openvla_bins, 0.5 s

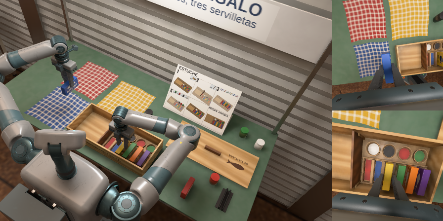R -239 188 1529, -8 64 76, 87 42 -26, 33. L -533 -151 1535, -8 64 77, 87 42 -26, 27. Base. Camera 1390, 8 -64 -77

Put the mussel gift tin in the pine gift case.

150 110 88 128 128 128 89 128 128 128 128 128 128 41 128 128 128
